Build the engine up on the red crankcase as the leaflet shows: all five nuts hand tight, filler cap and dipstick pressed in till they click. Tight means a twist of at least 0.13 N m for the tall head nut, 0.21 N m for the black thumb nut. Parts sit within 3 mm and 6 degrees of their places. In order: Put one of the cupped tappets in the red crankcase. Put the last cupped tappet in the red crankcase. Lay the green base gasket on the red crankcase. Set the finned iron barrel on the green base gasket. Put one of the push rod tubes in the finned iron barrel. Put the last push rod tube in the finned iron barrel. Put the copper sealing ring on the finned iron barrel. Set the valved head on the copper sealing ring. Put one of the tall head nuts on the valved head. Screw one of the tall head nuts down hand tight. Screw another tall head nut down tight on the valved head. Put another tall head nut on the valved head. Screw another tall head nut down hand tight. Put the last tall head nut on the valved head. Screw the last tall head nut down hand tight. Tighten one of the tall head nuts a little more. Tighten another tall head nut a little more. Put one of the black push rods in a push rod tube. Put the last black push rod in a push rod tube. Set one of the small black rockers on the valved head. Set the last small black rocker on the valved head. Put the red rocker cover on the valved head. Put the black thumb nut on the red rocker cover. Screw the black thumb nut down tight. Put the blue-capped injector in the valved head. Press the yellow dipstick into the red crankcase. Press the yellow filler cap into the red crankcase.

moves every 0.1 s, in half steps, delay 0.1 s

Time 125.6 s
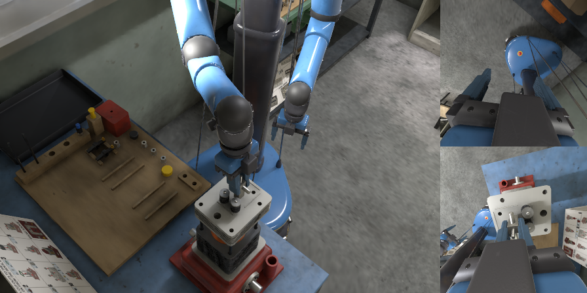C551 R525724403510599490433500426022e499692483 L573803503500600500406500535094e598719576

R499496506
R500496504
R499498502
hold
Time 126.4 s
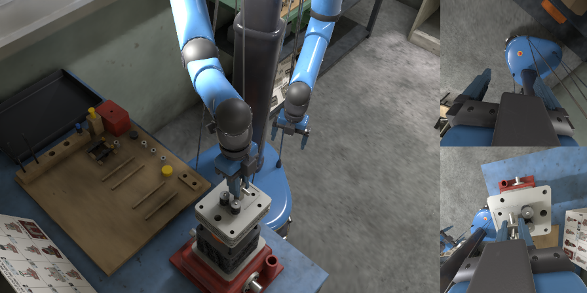C551 R525727404510599490433499426022e499693484 L573803504500600500406500535094e598719576

hold
R500486504
R499484506
hold
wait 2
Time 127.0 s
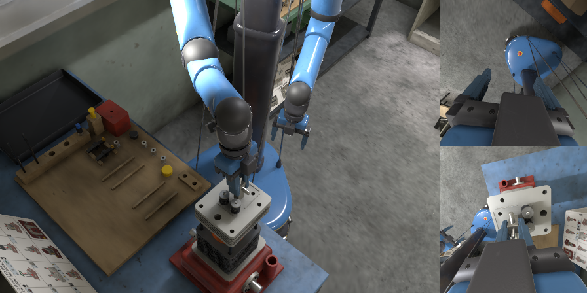C551 R525727404510599489433499426022e499693484 L573803504500600500406500535094e598719576

R499512502
R499536502
R500548504
R500542504
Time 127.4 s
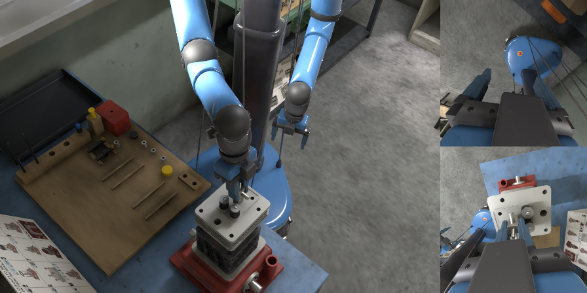C551 R525736404510599489433499426022e498696486 L573803504500600500406500535094e598719576

R500528504
R500514504
hold
hold
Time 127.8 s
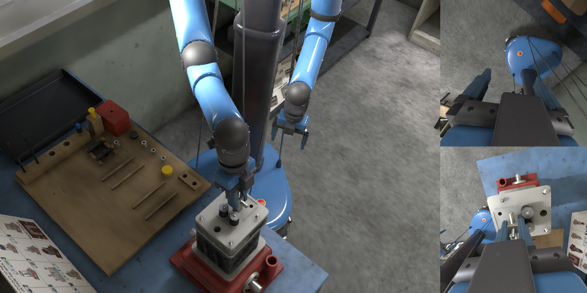C551 R525742404510599489433499426022e498697487 L573803504500600500406500535094e598719576

R501498503500500500518
hold
R500498504
hold
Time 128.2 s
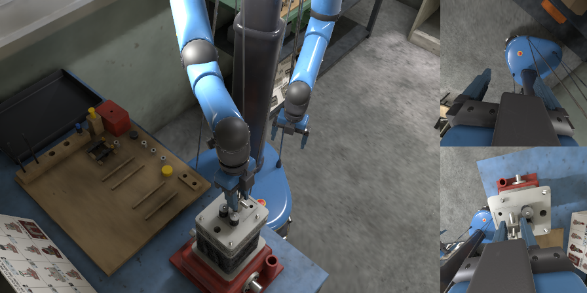C551 R525741404510599489433499426040e498697486 L573803504500600500406500535094e598719576

hold
hold
hold
hold
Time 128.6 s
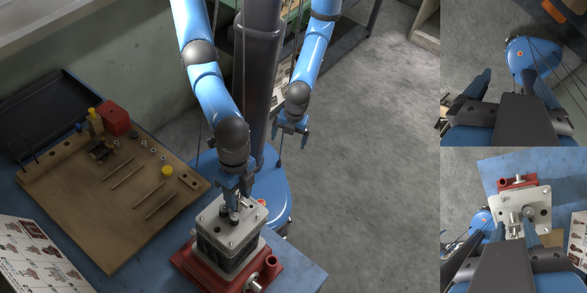C551 R525742404510599489433499426040e498697487 L573803504500600500406500535094e598719576

hold
hold
hold
R500502500
R499502497
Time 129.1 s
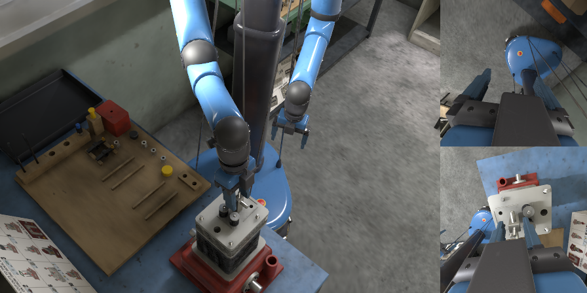C551 R525742404510599489433499426040e498697487 L573803504500600500406500535094e598719576

hold
hold
hold
R499474502
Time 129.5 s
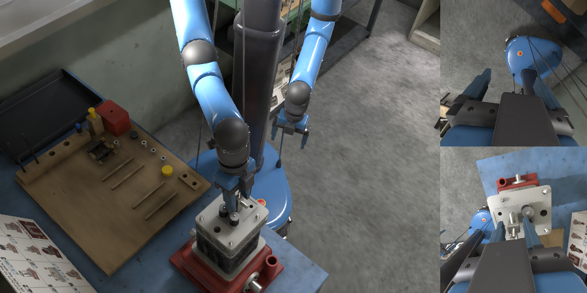C551 R524742404510599489433499426040e498697486 L573803504500600500406500535094e598719576

R499446502500500500490
R499432502497500501500
R494440511
R480482535500504500500
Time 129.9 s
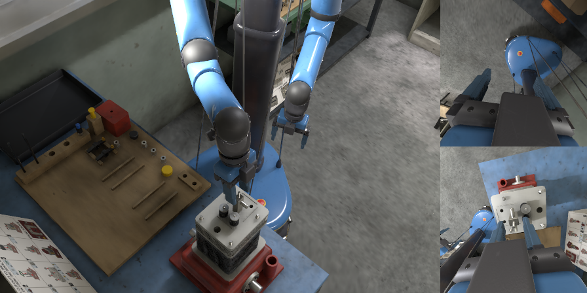C551 R524733404510599488433498426037e499696486 L573803504500600500406500535094e598719576

R463528558503510499500
R452554570503514499500
R451560573502514501500
R451562576502514501500
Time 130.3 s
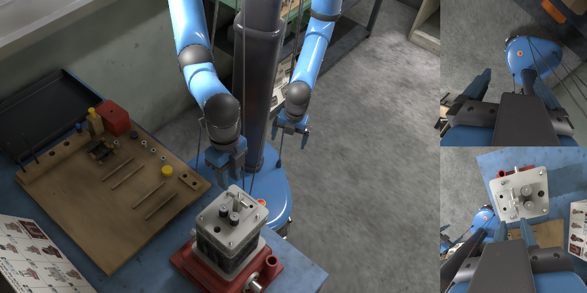C551 R517735415510599488428499430030e494707494 L573803504500600500406500535094e598719576

R452560574502514501500
R453560573502514501500
R453560573502512501500
R453560573503514499500
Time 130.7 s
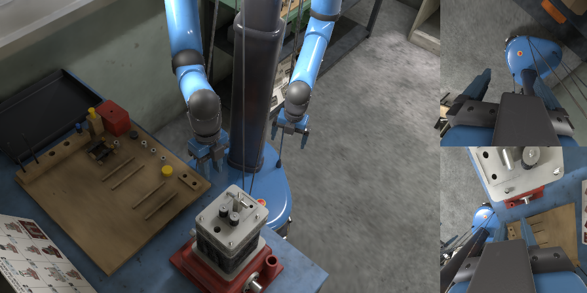C551 R506748431508599488421498438030e488723510 L573803504500600500406500535094e598719576

R453560573503514499500
R452560572502512501500
R453558573502512501500
R453558573502514501500
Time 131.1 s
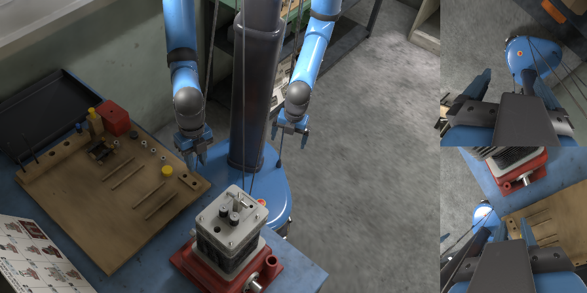C551 R494763448507599488415499447030e481734532 L573803504500600500406500535094e598719576

R453560573502514501500
R453558573502514501500
R452558574502514501500
R452558574502514501500
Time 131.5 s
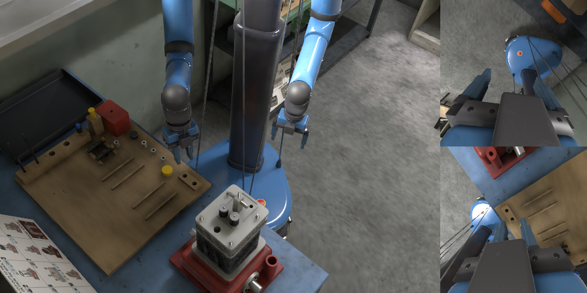C551 R485775462505599488410500456030e479738546 L573803504500600500406500535094e598719576

R453560573502512501500
R454558571502512501500
R454558571502514501500
R455560569499514502500
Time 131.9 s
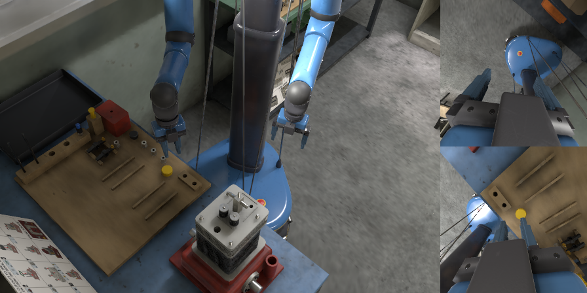C551 R473789480504599489406500466030e480738567 L573803504500600500406500535094e598719576

R461560563499512502500
R474552541502508501500
R488542519
R495530506
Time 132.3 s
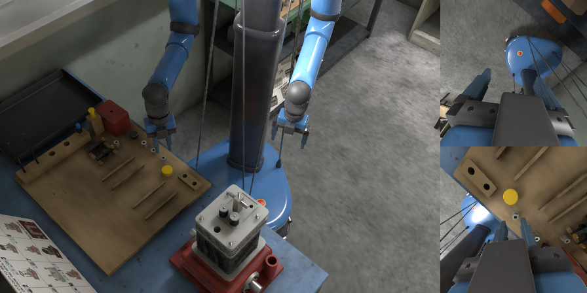C551 R466800491503599489404500473030e482738575 L573803504500600500406500535094e598719576

R497518501
R500510500
hold
R500502500
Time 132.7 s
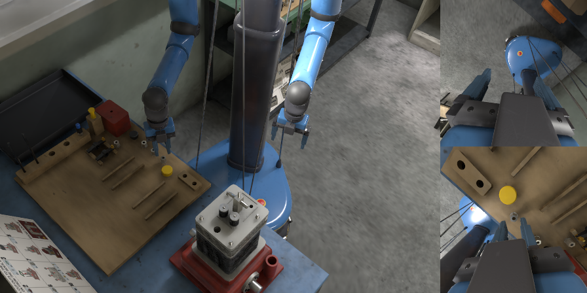C551 R465805491503599489404500473030e482737575 L573803504500600500406500535094e598719576

hold
hold
hold
hold
R500510496500494500500
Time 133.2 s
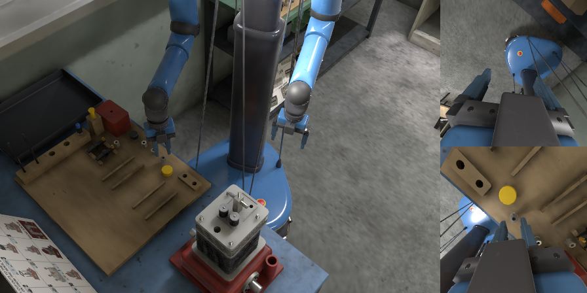C551 R465806491503599489404500473030e482737575 L573803504500600500406500535094e598719576

R501524494500488500500
R500532496
R500534500500496500500
R500520500
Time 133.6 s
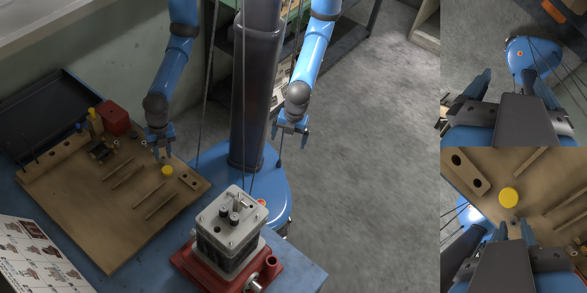C551 R465811490503599490405500468030e482738573 L573803504500600500406500535094e598719576

R500506500500500500500
hold
R500500500500500500482
hold
hold
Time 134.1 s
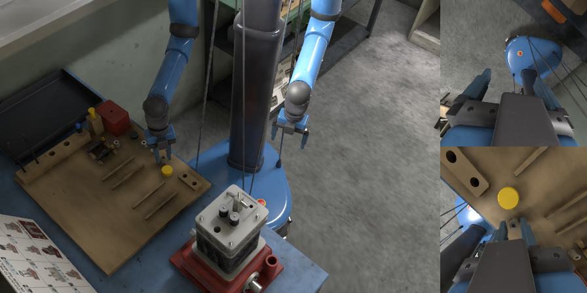C551 R465813490503599490405500467030e482738572 L573803504500600500406500535094e598719576

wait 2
R500498500
hold
R500500500500500500494
R500500500
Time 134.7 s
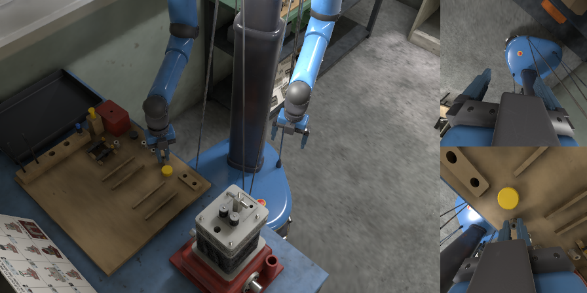C551 R465813490503599490405500467016e482738572 L573803504500600500406500535094e598719576

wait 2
R500476496
R498452486
R494442463500504500500
R489438438500506500500
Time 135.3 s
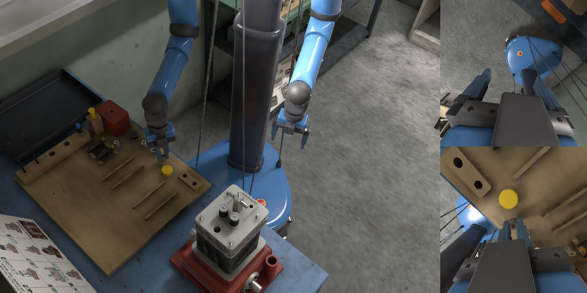C551 R465808489503599490405500467016e481738572 L573803504500600500406500535094e598719576

R487438421502506501500
R487440417
R487440417500506500500
R488442419
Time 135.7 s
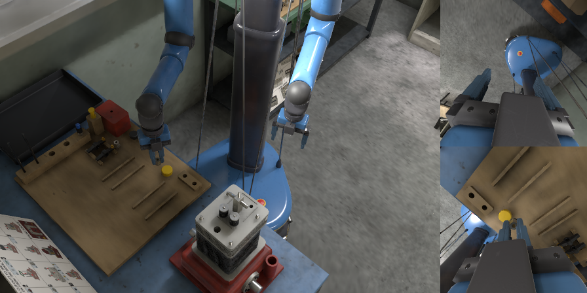C551 R462793471502599490404499472016e477738553 L573803504500600500406500535094e598719576

R490454436500504500500
R494468456500504500500
R496484478
R498494495
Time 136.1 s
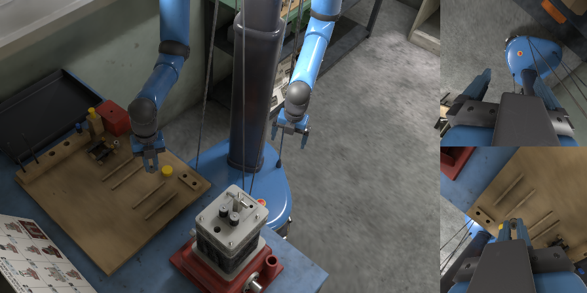C551 R461784458502599490403499475016e475737542 L573803504500600500406500535094e598719576

hold
hold
R500498500 L500498500
R500488500e500490500 L500490500e500490500
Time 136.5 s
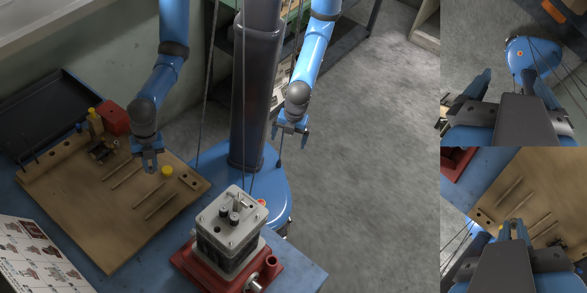C551 R460784458502599490403499475016e475737542 L573803504500600500406500535094e598719576

R500472500e500472500 L500474500e500472500
R500460500e500460500 L500458500e500460500
R500456500e500458500 L500454500e500458500
R500458500e500460500 L500460500e500460500
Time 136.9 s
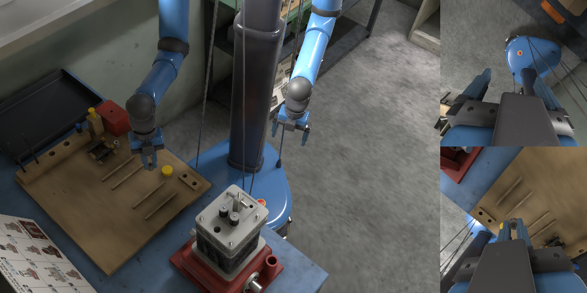C551 R460777458502599490403499475016e475729542 L573796504500600500406500535094e598712576

R500470500e500466500 L500470500e500466500
R500488500
R500498500 L500498500
hold
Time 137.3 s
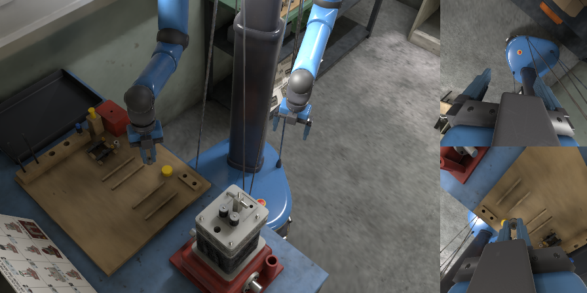C551 R460772458502599490403499475016e475725542 L573791504500600500406500535094e598708576

hold
hold
B500502500
B499509500
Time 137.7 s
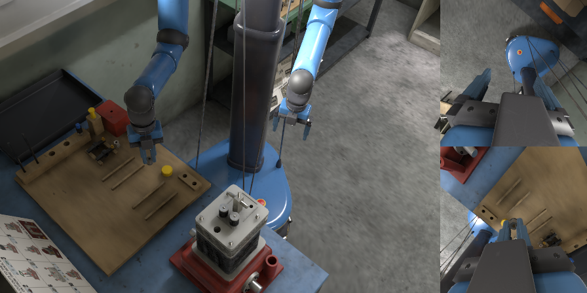C551 R460772458502599490403499475016e475725542 L573791504500600500406500535094e598708576

B498520500
R505498498500500500500 B497530500
B497537501
B496543501
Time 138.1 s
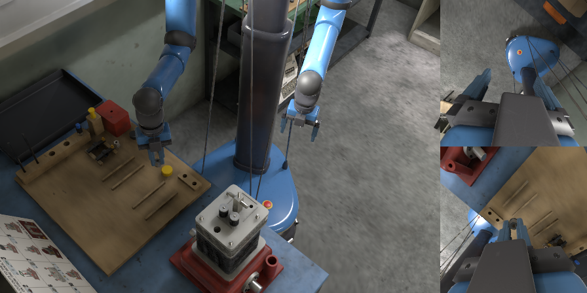C551 R472772455503599489403500475016e486725539 L584791501500600500406500535094e610708573

B496547501
B495548501
B495547501
B496545501
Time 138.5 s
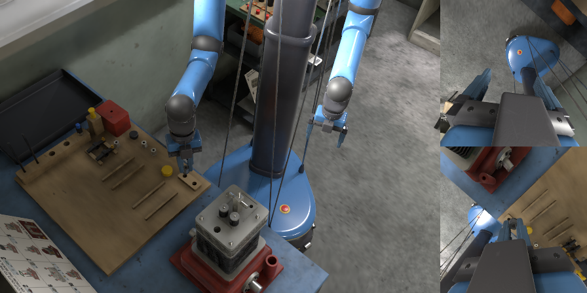C551 R493772449502599490403500475016e507725533 L605791495500600500406500535094e630708568

B497540501
B497534500
B497526500
B499516500
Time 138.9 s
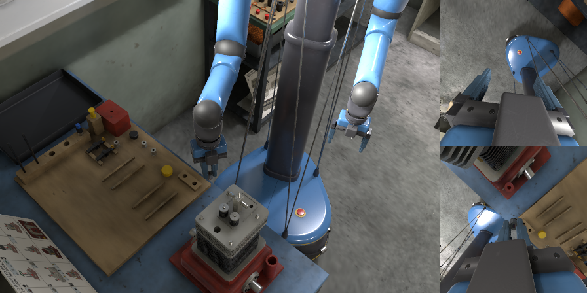C551 R509772445502599490403499475016e522725529 L621791491499600500406499535094e645708564

B500506500
hold
hold
hold
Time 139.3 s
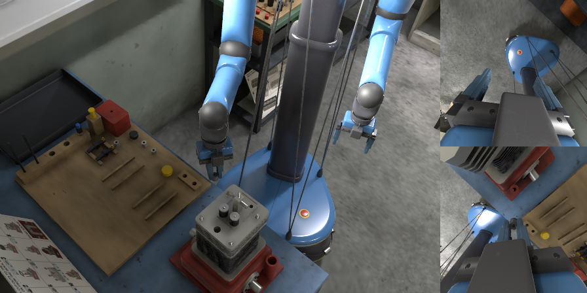C551 R509772445502599490403500475016e523725528 L621791491500600500406500535094e646708563

hold
hold
hold
hold
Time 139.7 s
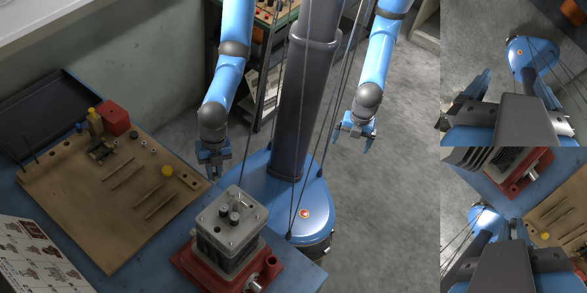C551 R509772445502599490403500475016e523725529 L622791491500600500406500535094e646708563

hold
hold
R495478479500502500500
R494456456500504500500
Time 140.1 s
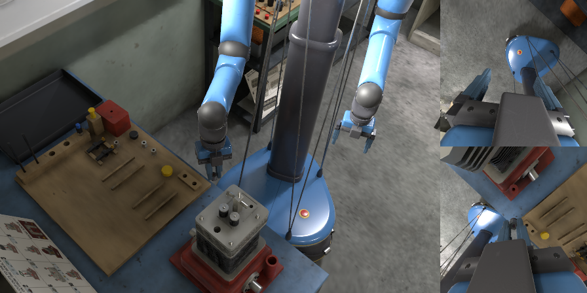C551 R509770443503599489403500475016e523725527 L621791491500600500406500535094e646708563

R491440439500504500500
R489432426500506500500
R485428420500508500500
R483430419500508500500
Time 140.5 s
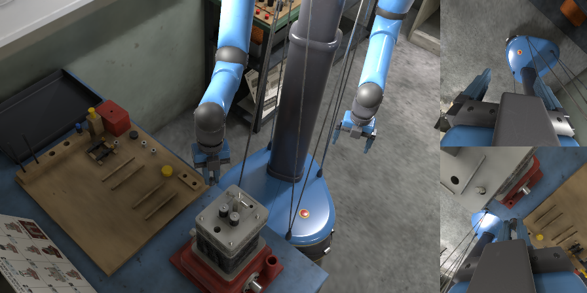C551 R507756428502599489402500480016e520719510 L622791491500600500406500535094e647708563

R484434417500506500500
R483438415500504500500
R483448410500504500500
R485458411497506501500
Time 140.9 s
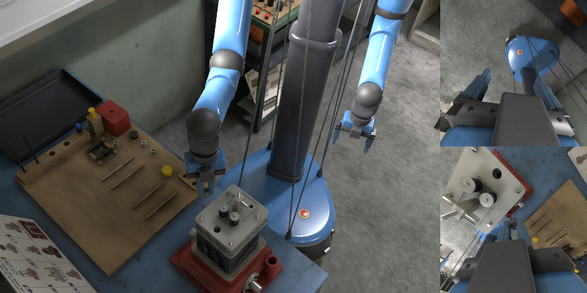C551 R503743409502599490401500484016e516706490 L621791491500600500406500535094e647708563

R488478428
R491496452500504500500
R495508475500502500500
R497512492
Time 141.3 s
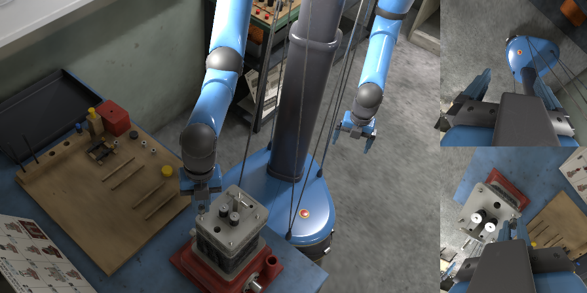C551 R502741397501600490401500486016e515697480 L621791491500600500406500535094e647708563

R500510500
hold
R500502500
hold
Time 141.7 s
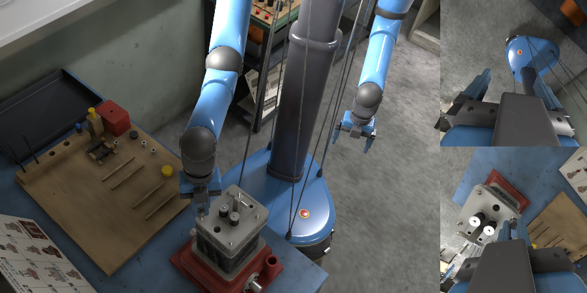C551 R502743397501599489401500486016e515697481 L621791491500600500406500535094e647708563

R500500500
hold
hold
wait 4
R503500499
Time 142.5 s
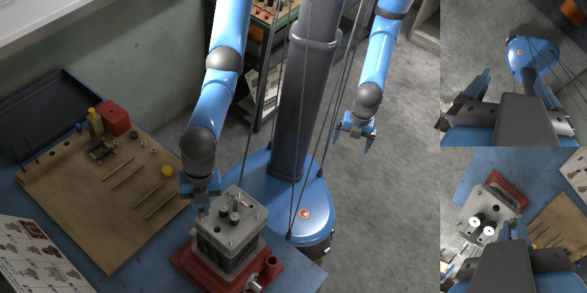C551 R502743397501599490401500486016e515697481 L621791491500600500406500535094e647708563

hold
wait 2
R501500503
R501502503
R502506501
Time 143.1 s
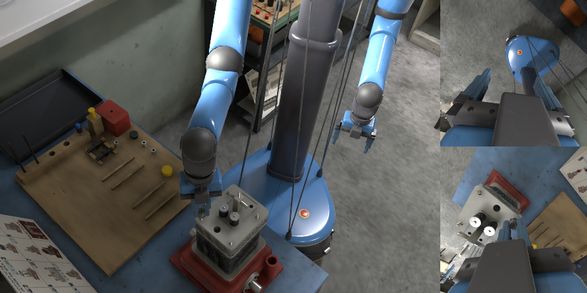C551 R502743397501599489401500486016e515697481 L621791491500600500406500535094e647708563

R502508501
R502510501
R500512500
R500514500
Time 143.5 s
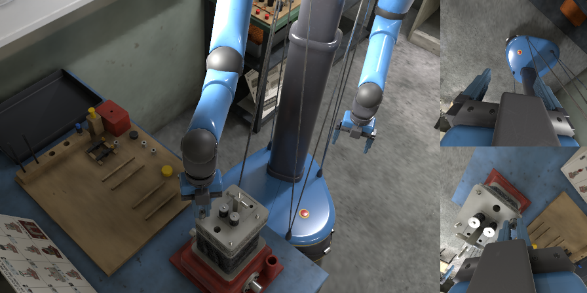C551 R502745397501599489401500486016e515698481 L621791491500600500406500535094e647708563

R501514503
hold
hold
R504504502501500498510
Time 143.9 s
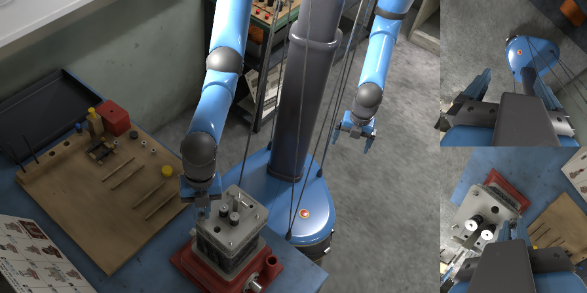C551 R502747397501599489401499486016e515698481 L621791491500600500406500535094e646708563

R504504502501500498505
hold
R500500500
hold
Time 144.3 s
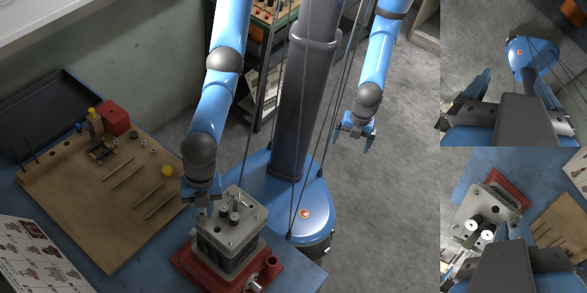C551 R502747397502599490401500486026e515698481 L621791491500600500406500535094e647708563

hold
R499500502
R497502510
R495504518
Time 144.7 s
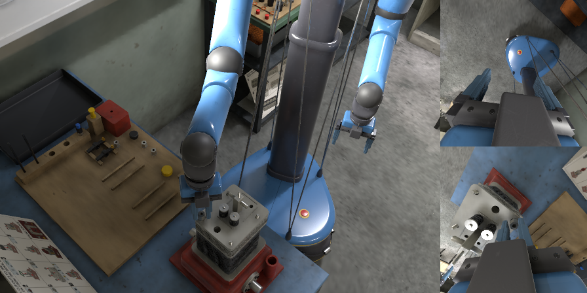C551 R502747398502599490401500486021e515699482 L621791491500600500406500535094e647708563

R493504519
R491502509
R495502470
R501500433
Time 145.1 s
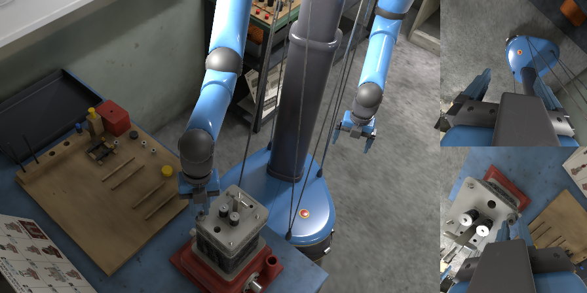C551 R501748398502599490401501486022e515698482 L621791491500600500406500535094e647708563

R508498446499502502500
R514498487
R510502541
R496498577
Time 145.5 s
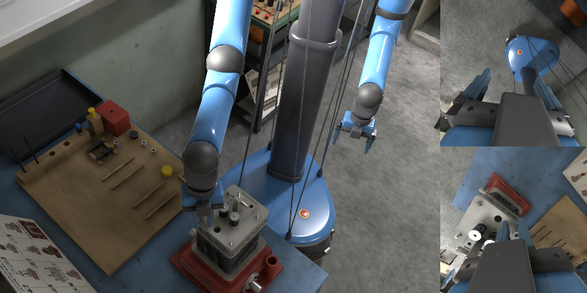C551 R503748394501599490401500487022e515696480 L621791490500600500406500535094e646708563

R490500562
R483496516
R492498460
R503502420
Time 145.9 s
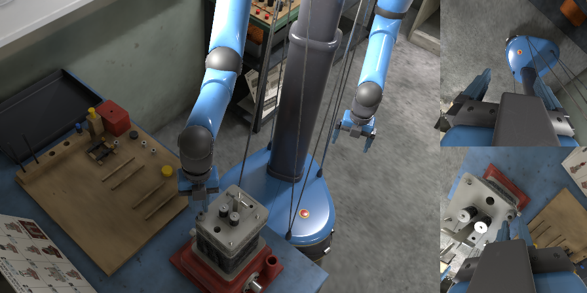C551 R501748400502599490401501486022e514699483 L622791492500600499406500535094e647708563

R510502433
R515502481
R511502540
R499496580
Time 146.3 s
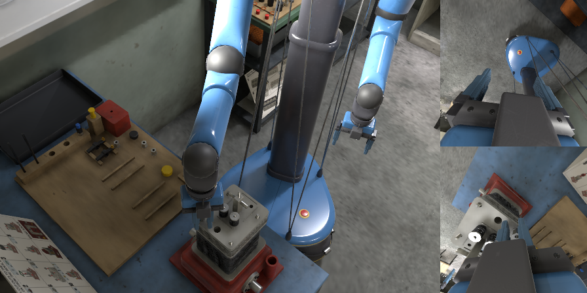C551 R503749392501600490401500487021e515693477 L621791490500600500406500535094e647708563

R489496569
R484496521
R490498463
R503504420
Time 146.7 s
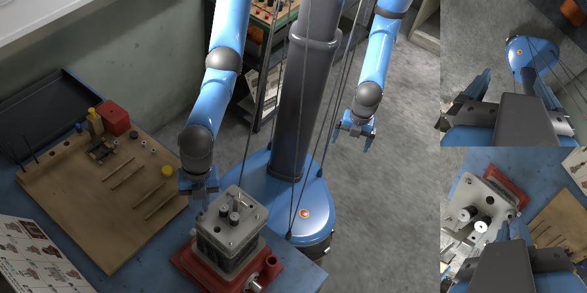C551 R500748402501599489401500487021e515702485 L621791492500600499406500535094e646708563

R510502429
R515502476
R511502535
R499496580
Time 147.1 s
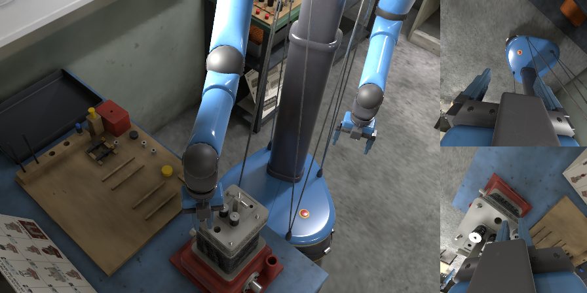C551 R503749393501599490401500487022e516696479 L621791490500600500406500535094e647708563

R490494571
R483496527
R489498469
R502504422
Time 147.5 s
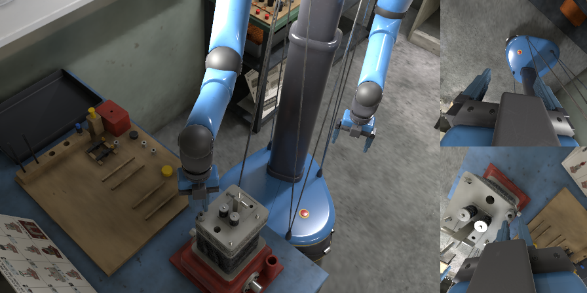C551 R500748402501599489401500487021e515702485 L621791492500600499406500535094e646708563

R509502426
R514500469
R512502529
R501498577
